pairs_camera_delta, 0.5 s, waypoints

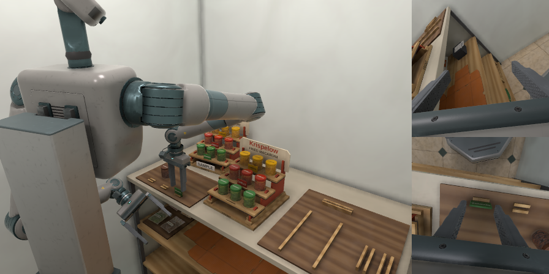R -127 226 1266, 2 93 38, -75 -23 62, 58. L -198 367 1115, 78 57 -27, -63 70 -34, 128. Base. Camera 1629, -2 -92 -38

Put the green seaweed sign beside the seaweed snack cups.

R: position x=+0 y=+17 z=+7 rotation rx=+0.1 ry=+0.0 rz=+0.0 | L: position x=+0 y=+0 z=+0 rotation rx=-0.1 ry=+0.0 rz=+0.0 | base forward=+0 left=+0 turn_left=+0.0
